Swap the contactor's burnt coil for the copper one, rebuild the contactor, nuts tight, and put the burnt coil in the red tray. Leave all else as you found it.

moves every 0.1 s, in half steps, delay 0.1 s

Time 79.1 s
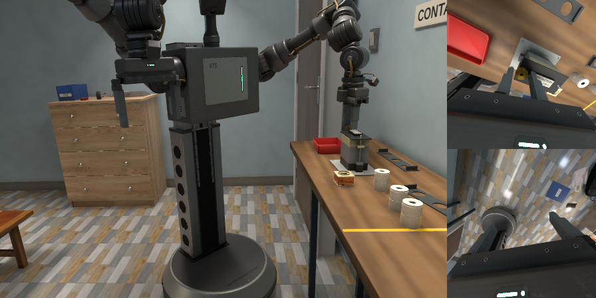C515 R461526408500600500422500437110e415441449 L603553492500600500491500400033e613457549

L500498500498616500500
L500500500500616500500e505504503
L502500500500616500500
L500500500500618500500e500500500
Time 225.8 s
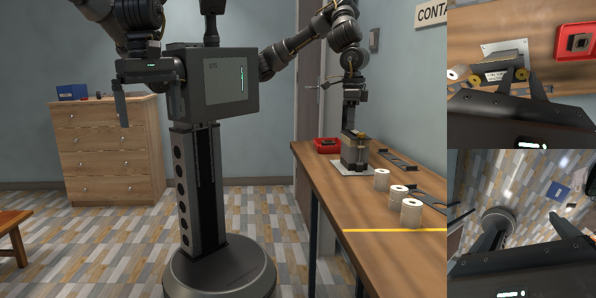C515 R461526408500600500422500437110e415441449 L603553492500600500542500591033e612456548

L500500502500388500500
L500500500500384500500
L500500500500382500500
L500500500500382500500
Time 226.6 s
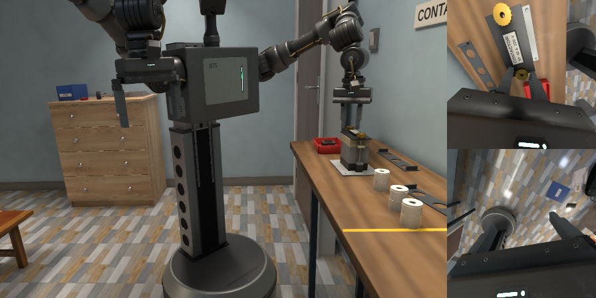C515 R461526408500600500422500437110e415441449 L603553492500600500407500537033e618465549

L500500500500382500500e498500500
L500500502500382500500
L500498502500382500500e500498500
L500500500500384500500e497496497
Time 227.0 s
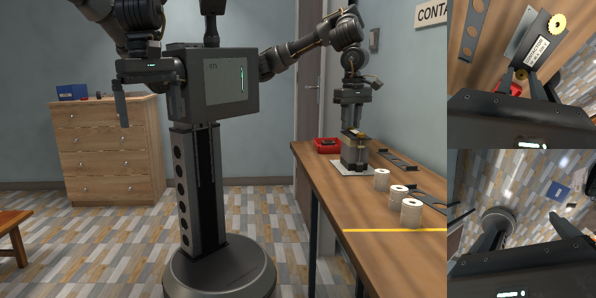C515 R461526408500600500422500437110e415441449 L603553492500600500406500466033e618466549

L500500500500384500500
L500500500500382500500e498500498
L500498500502382500500e497496497
L500498500502384500500e498498498
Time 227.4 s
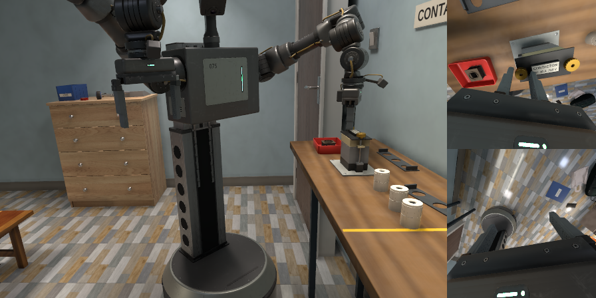C515 R461526408500600500422500437110e415441449 L603553492500600500461500408033e618466550

L500500500500382500500e498498500
L500500500500382500500
L500500502500382500500e498498500
L500500500500382500500e498496500
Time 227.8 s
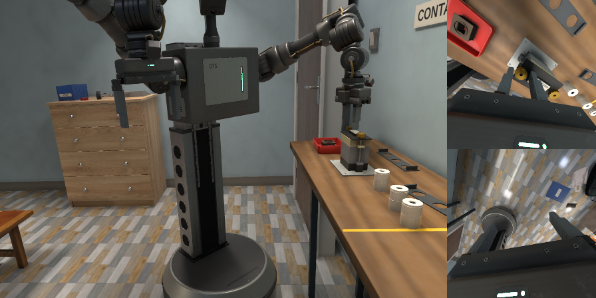C515 R461526408500600500422500437110e415441449 L603553492500600500541500409033e618465549

L500500502500382500500
L500500500500384500500e500502498
L500500500500382500500e498496500
L500500500502382500500
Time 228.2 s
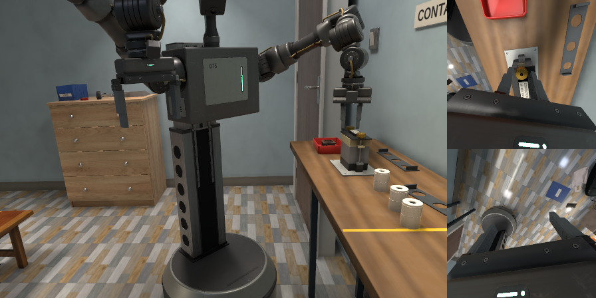C515 R461526408500600500422500437110e415441449 L603553492500600500598500478033e618465549

L500498500500382500500e504510499
L502500500500392500500e500498502
L500500502500428500500
hold
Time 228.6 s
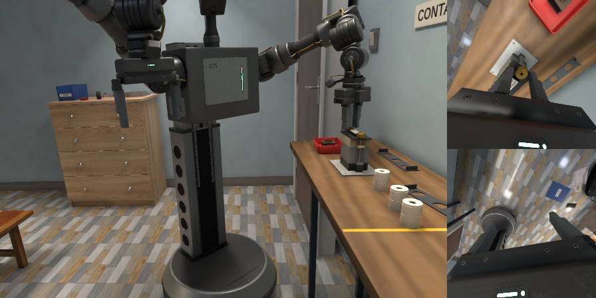C515 R461526408500600500422500437110e415441449 L603553492500600500589500547033e618466549

hold
L500500500500500500467
hold
hold
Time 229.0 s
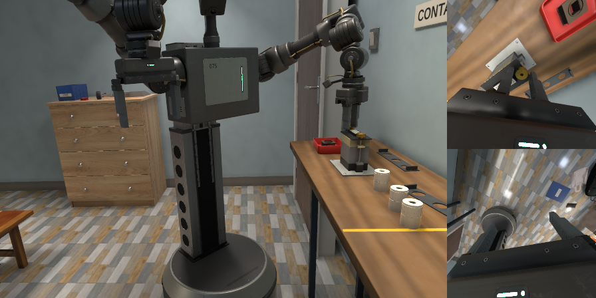C515 R461526408500600500422500437110e415441449 L603553492500600500582500558029e618466549

hold
L500500500500508500500
L500500500500546500500
L500500500500588500500e492482500
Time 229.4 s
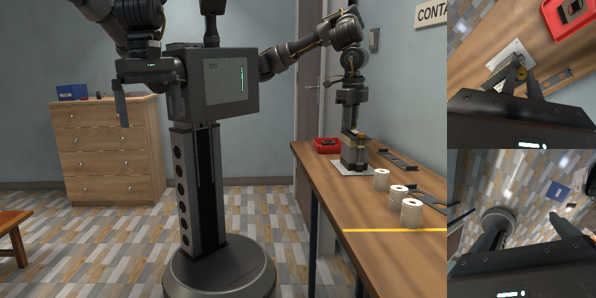C515 R461526408500600500422500437110e415441449 L603553492500600500582500557022e618466549

L500500500500612500500
L500500500500616500500
L500500500500616500500e488480499
L500500500500618500500
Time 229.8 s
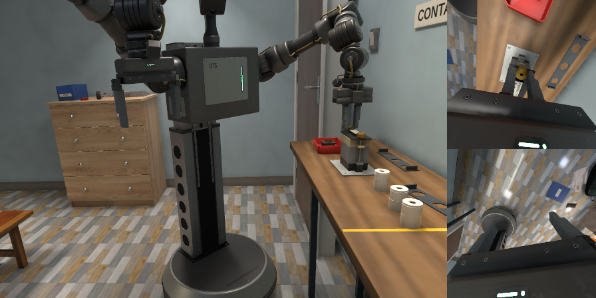C515 R461526408500600500422500437110e415441449 L603553492500600500600500491022e616462549

L500500500500618500500e484478498
L500500500500616500500
L500500500500618500500e496494499
L500500500500618500500
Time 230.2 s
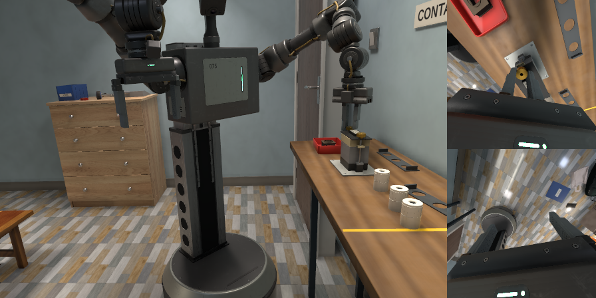C515 R461526408500600500422500437110e415441449 L603553492500600500552500415022e614458549

L500500500500618500500e502504498
L500500500500616500500
L500500500500616500500e502504500
L500500500500618500500
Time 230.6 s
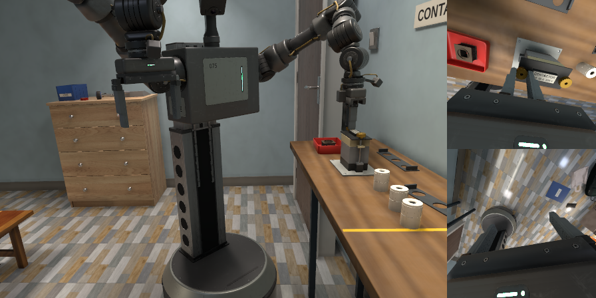C515 R461526408500600500422500437110e415441449 L603553492500600500473500404022e614458549

L500500500500616500500
L500500500500616500500e502504498
L500500498500616500500
L500500498500618500500e502504500
